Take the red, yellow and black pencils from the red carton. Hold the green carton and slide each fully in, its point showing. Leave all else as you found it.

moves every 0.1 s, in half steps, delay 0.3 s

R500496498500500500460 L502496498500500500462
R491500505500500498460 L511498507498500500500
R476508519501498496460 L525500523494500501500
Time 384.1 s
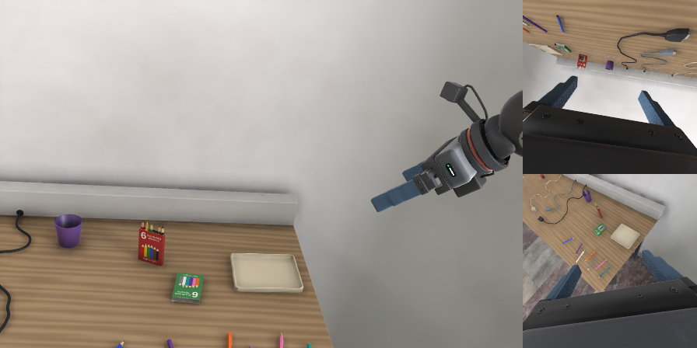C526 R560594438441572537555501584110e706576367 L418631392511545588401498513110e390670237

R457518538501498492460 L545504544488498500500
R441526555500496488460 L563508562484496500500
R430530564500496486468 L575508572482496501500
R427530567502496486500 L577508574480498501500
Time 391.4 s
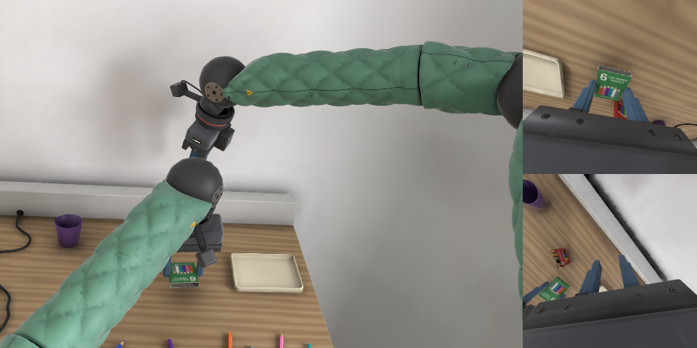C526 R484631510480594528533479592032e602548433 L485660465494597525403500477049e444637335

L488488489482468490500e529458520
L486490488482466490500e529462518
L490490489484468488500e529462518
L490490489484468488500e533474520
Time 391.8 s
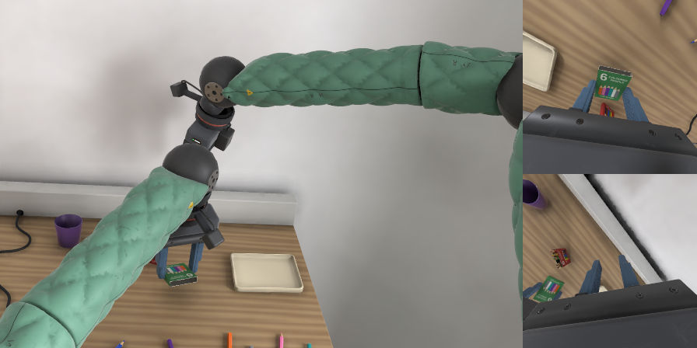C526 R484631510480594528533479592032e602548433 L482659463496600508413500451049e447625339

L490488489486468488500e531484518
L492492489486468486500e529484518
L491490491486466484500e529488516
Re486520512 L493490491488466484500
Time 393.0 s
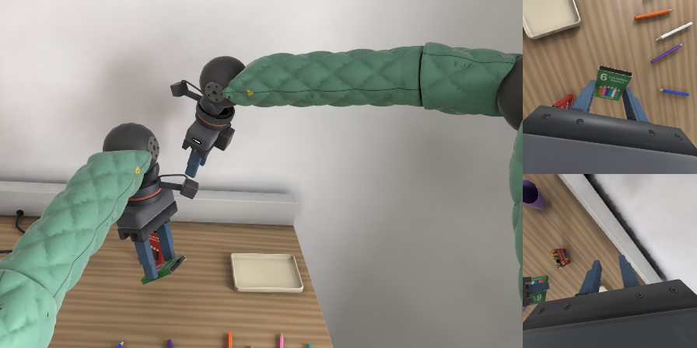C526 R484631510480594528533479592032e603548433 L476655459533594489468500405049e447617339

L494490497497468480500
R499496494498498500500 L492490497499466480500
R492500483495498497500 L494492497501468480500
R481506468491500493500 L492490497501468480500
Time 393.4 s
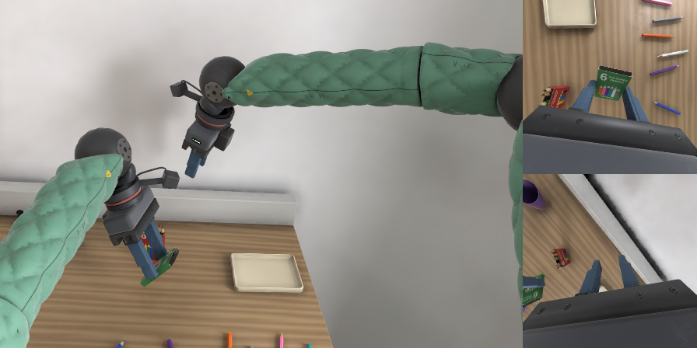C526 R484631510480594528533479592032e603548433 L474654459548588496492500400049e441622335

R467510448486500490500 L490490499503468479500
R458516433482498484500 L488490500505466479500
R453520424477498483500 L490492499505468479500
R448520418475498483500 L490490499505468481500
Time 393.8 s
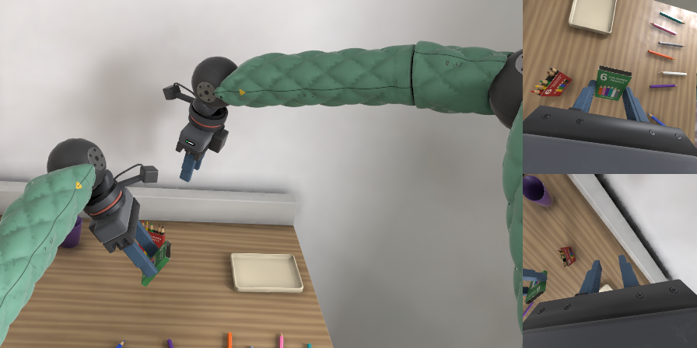C526 R481633506483596523532483593032e600548434 L472653459558581508513500401049e434628330

R456522427478498485500 L490490499507468481500
R463524439482498486500 L490490501509466481500
R478526461489498491500 L488492502510466482500
R492526483 L486490502512468482500
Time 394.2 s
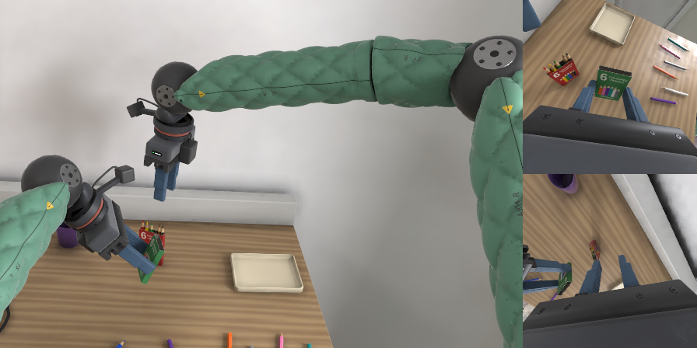C526 R470638491495600507529495596032e586546433 L470651460565571525536500407049e426636323

R501518494498500500500 L488490500512468484500
R501508496 L486492500514466484500
L484490500514468484500
L482492501516468486500
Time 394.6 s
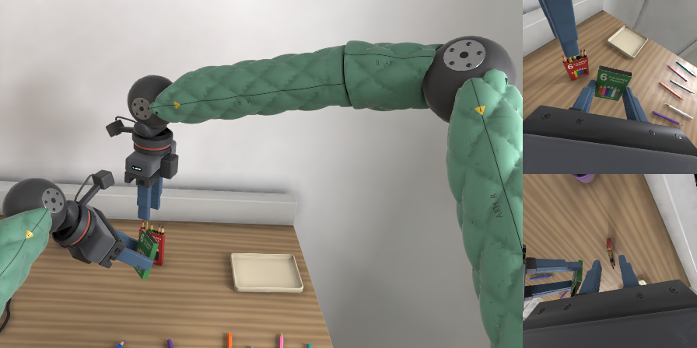C526 R466644484500600500528500596032e578548434 L467650461565560547558500419049e419644314

R500496498 L484492502514468488500e492540473
L486494500514470488500e495538477
L490492499511478490500e498526484
L492494497509484495500e501520492
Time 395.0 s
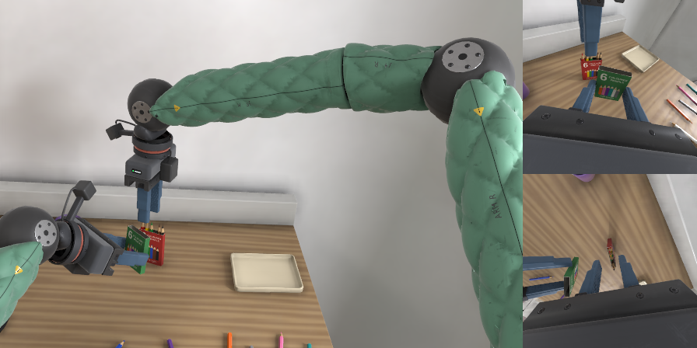C526 R466645484500600500528500596032e577549434 L463649462555546569578500437049e412654302

hold
hold
hold
hold
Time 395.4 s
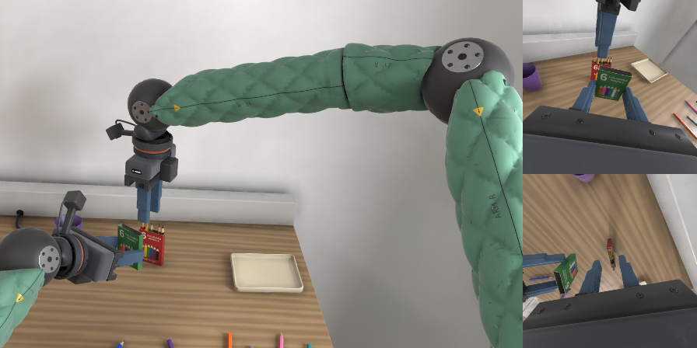C526 R466645484500600500528500596032e577549434 L462649462548539578585500447049e410657299

R488500502500500500482e467524509
R475506508e453530511
R479520507e453530511
R492528501e465526511 L500496498
R500524498502502500500e473526512
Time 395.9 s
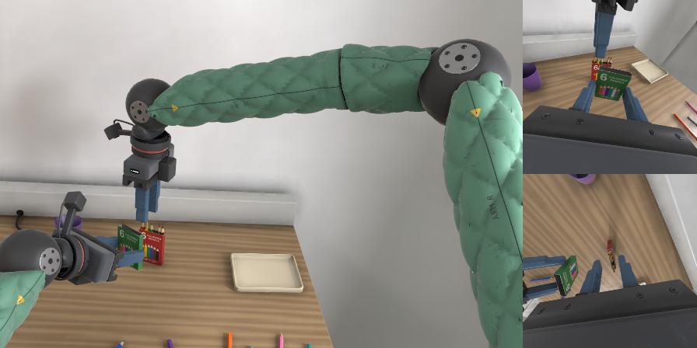C526 R464646485500600499528501596014e575550435 L461649462548539578585500447049e410657298

R501512496
R501504496
L502496498
hold
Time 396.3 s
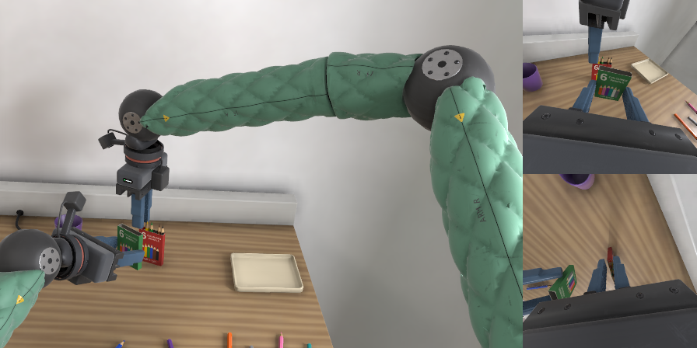C526 R462651486500600500529500596014e572552436 L461649462549539578585500447049e410657299

hold
R502496498500500500497
R502496498500500500496
hold
R499496496500500500497 L499496496
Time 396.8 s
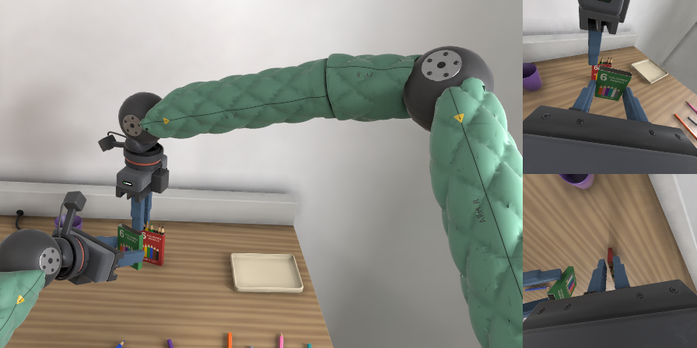C526 R462652486500600500529500596014e572552436 L461649462548539578585500447049e410657299

hold
hold
hold
hold
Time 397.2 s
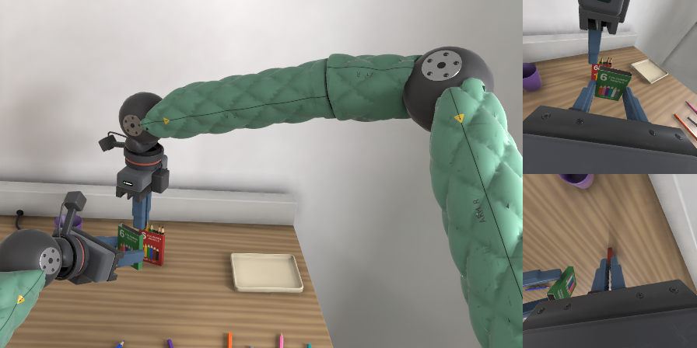C526 R462652486500600500529500596006e572552436 L461649462548539578585500447049e410657299

R502474498
R502452498
R502436498
R499432496
R499424496e497512506
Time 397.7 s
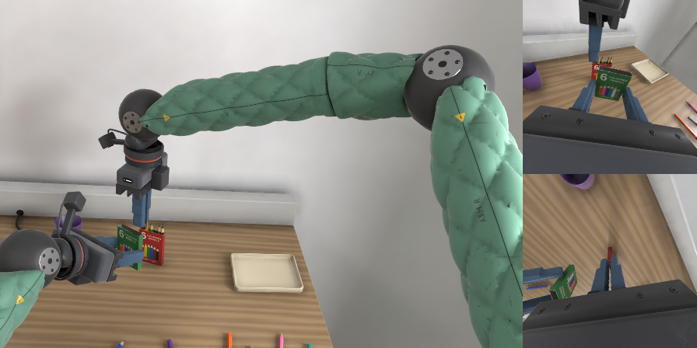C526 R462649486500600500529500596006e573552436 L461649462549539578585500447049e410657299

R499420496e501518510
R503414495500500500490e494504501
R500406486500504500500e486482488
R496420454500514500500e495488493
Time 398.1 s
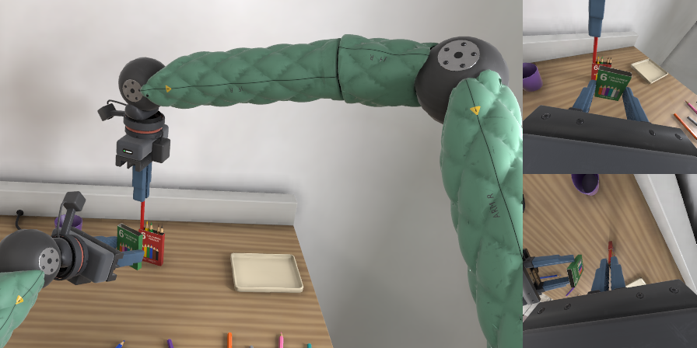C526 R462634485500600500529500596006e575548434 L461649462549539578585500447049e410657299

R495446422500524498500e504498499
R497476408500528498500e501494496
R495492410500528500500e498498498
R495504432500520500500e496520513
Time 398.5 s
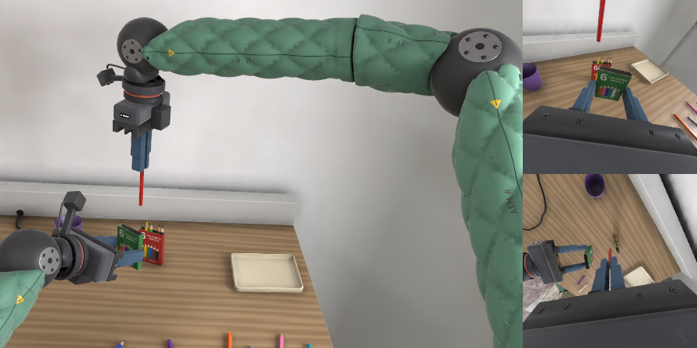C526 R462618479500600500535500594005e579545432 L461648462549539578585500447049e410657299

R498512460500512500500e490526516
R499514482498506500500
R501506494 L502496498
R501500496
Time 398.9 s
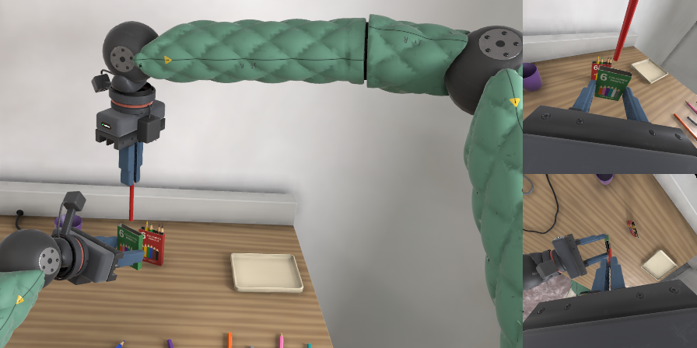C526 R461617464500600500551500586005e583543431 L461648462549539578585500447049e410657299

R501498496
hold
hold
hold
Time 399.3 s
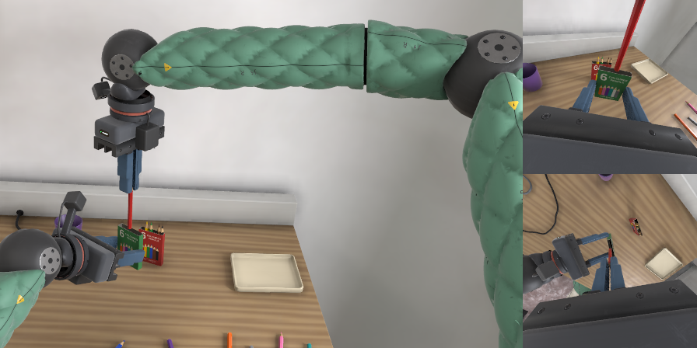C526 R461619463500600500552500585005e583545432 L461649462549539578585500447049e410657299

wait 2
R502496498
R502496500
R502498500
R502500500
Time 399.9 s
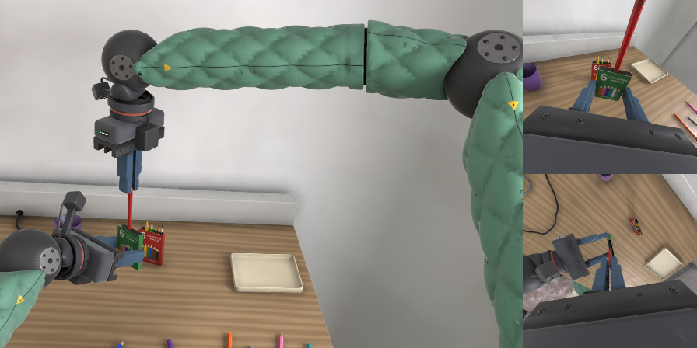C526 R461620463500600500552500585005e583545432 L461649462548539578585500447049e410657299

R502502498
R502502498
R501502496
R499504496
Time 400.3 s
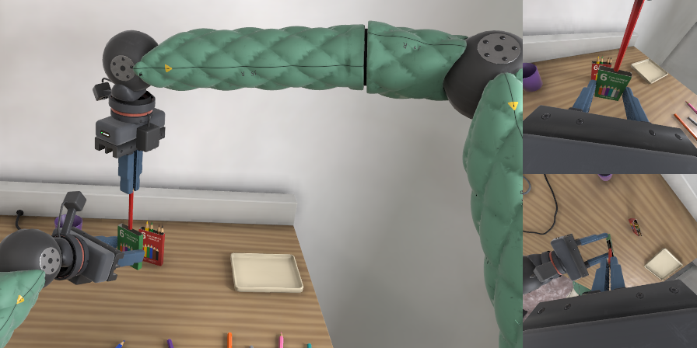C526 R461620463500600500552500585005e583545432 L461649462549539578585500447049e410657299

hold
hold
R502496498
hold
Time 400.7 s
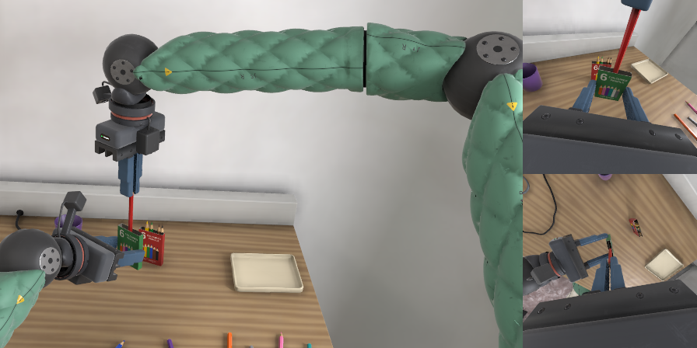C526 R461622463500600500552500585005e583545432 L461649462549539578585500447049e410657299

hold
R501512496
R501528496
R499544496
R500550498
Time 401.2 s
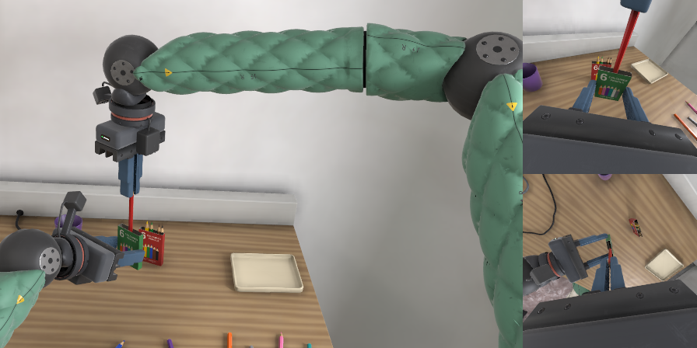C526 R461622463500600500552500585005e583546433 L461649462549539578585500447049e410657299

R502548498e478530517
R501540496e480528517
R501528496
R499514496
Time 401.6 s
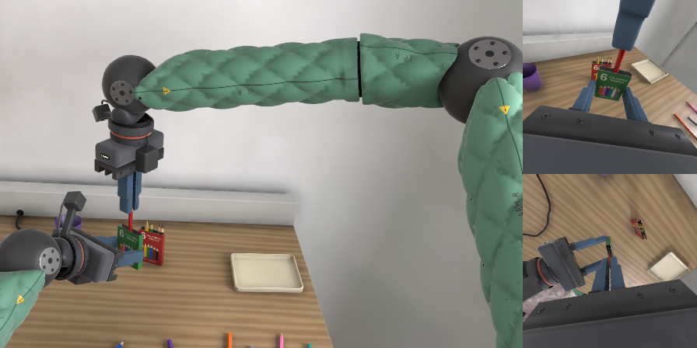C526 R461632463500600500552500585005e582549435 L461649462549539578585500447049e410657299

R501504496
hold
hold
hold
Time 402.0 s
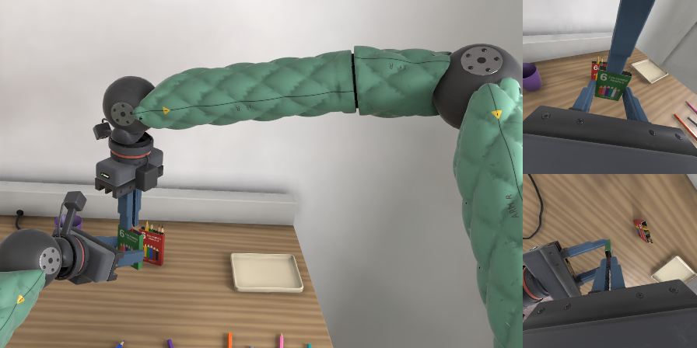C526 R461638463500600500552500585005e582551436 L461649462549539578585500447049e410657299

R500498498500500500527
hold
hold
hold
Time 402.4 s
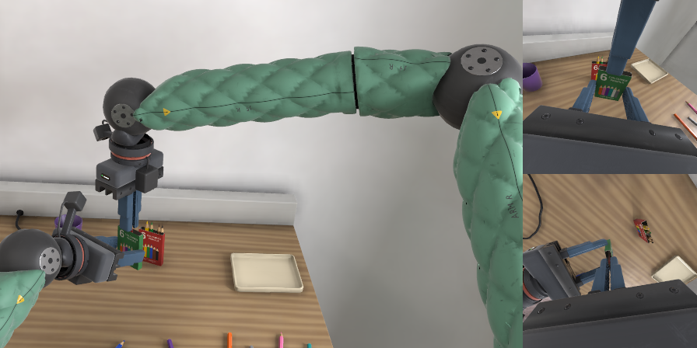C526 R461638463500600500552500585009e582551436 L461649462548539578585500447049e410657299

R502484498
R502464498
R504452516502494500500
R507458548502484500500
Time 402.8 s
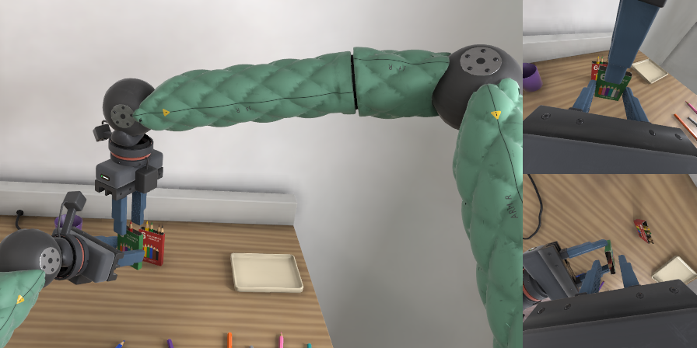C526 R461638463500600500552500585032e582550436 L461649462549539578585500447049e410657299

R513474577500474500500e482534517
R515496595500468500500e479548525
R514526585500470500500
R509558549500482500500
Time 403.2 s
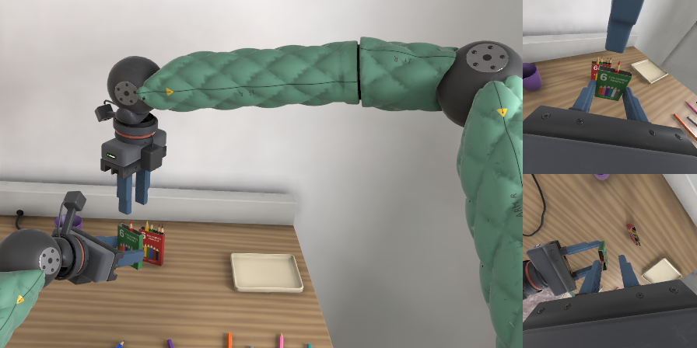C526 R462630470500600500545500589032e583549435 L461648462548539578585500447049e410657299

R505568520502492500500
R503552504
R502530498
R501514496
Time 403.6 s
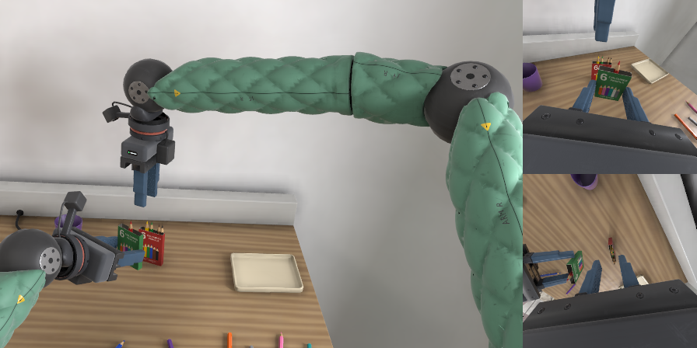C526 R464641485500600500529500596032e581559440 L461649462549539578585500447049e410657299

R501506496
hold
hold
hold
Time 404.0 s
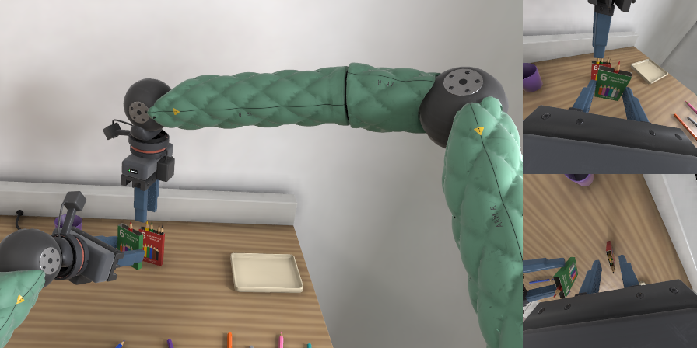C526 R465646485500600500529500596032e581560440 L461648462549539578585500447049e410657299

hold
hold
R500512498500500500482
R498528498e475530512
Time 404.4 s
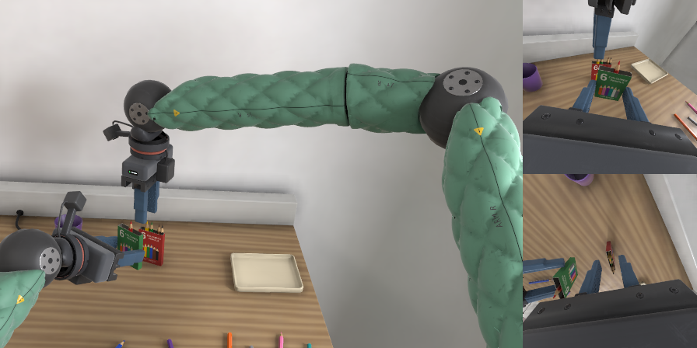C526 R465646485500600500529500596032e581560440 L461649462549539578585500447049e410657299

R498530498
R500518498
R501506496
hold
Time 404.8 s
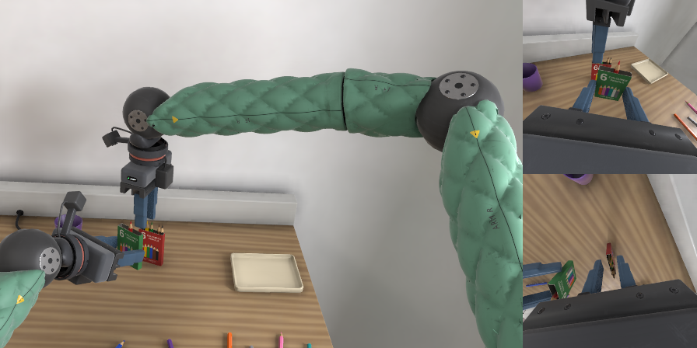C526 R464651485500600500529500596014e580563441 L461649462548539578585500447049e410657299

R502496498
hold
R502496498
hold
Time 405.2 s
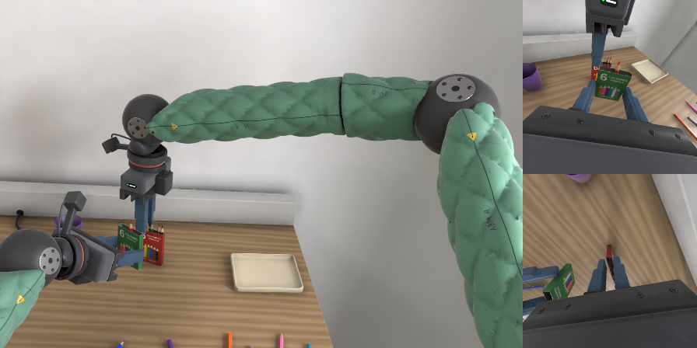C526 R464652485500600500529500596014e580563442 L461648462549539578585500447049e410657299

hold
R502496498500500500497
hold
hold
R499496496500500500497
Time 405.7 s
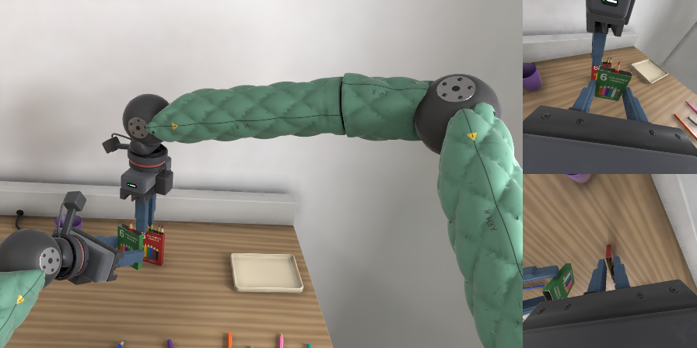C526 R464652485500600500529500596014e580563442 L461649462549539578585500447049e410657299

hold
R500494498500500500497
hold
R502496498
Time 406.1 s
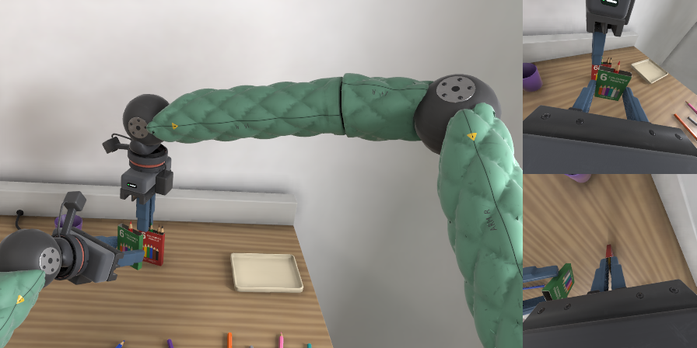C526 R464652485500600500529500596007e580563442 L461649462549539578585500447049e410657299

R501496496500500500508
R501496496
hold
hold
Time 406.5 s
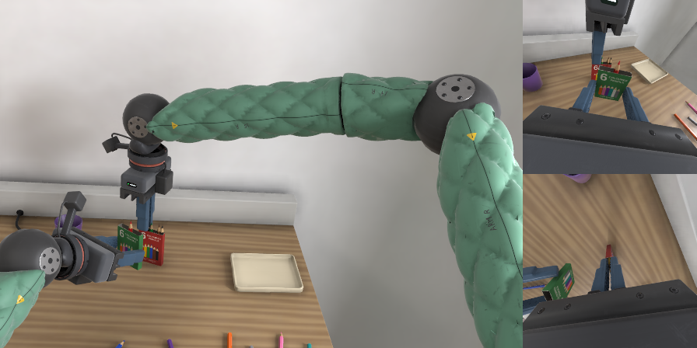C526 R464652485500600500529500596005e580563442 L461649462549539578585500447049e410657299

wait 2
R502474498502500500490
R502450498
R499430496
R499424496
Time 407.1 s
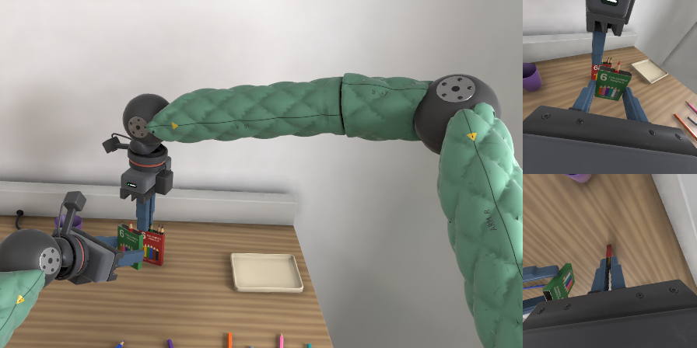C526 R464652485500600500529500596006e580563442 L461649462549539578585500447049e410657299

R499422496e485492494
R500414498
R501404496
R498394486500504500500
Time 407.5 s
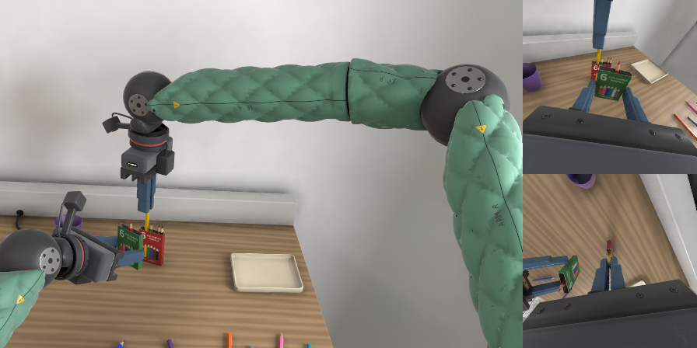C526 R464638485500600500529500596005e582557439 L461648462548539578585500447049e410657299

R490412455500516500500e480472485
R479444424500526500500e478476485
R475476409500532500500e476476485
R475498411500532500500e474482487
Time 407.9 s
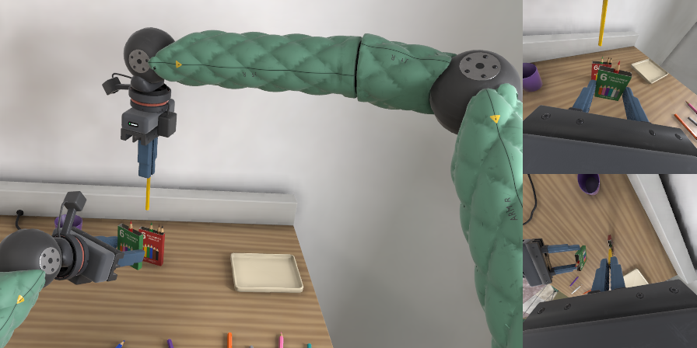C526 R464618483500600500531500595005e582550435 L461649462549539578585500447049e410657299

R486518443498520500500e475498497
R494528475498508500500e478512505
R499524492
R500510498
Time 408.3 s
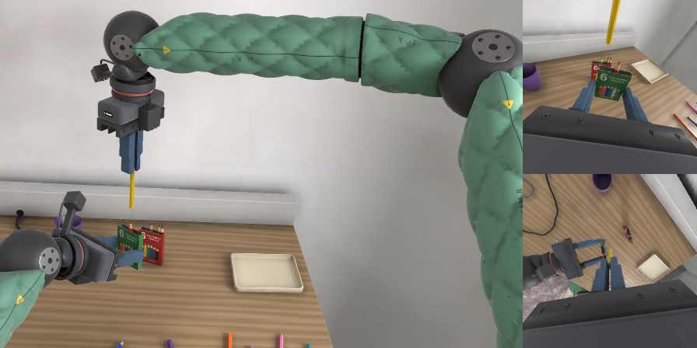C526 R459615468500600501549499587005e581544432 L461648462549539578585500447049e410657299

R501500496
R501496496
hold
hold
